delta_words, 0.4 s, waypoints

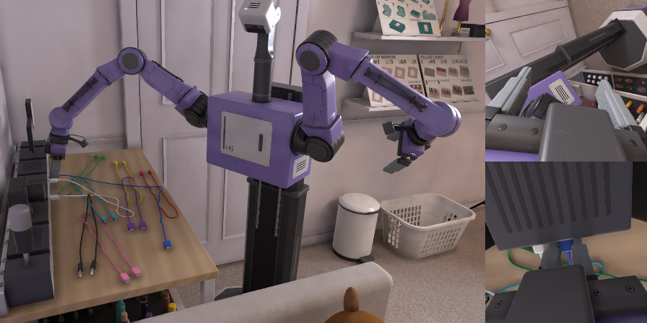R -666 627 1416, -18 98 -8, -41 0 91, 20. L 441 371 1093, -18 67 72, -21 68 -70, 94. Base. Camera 675, 2 36 93, 100 -5 0

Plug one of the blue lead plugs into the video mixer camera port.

R left 9 down 1 near 4 tipleft 1 close 20 L left 2 near 1 tipaway 0 B500500500
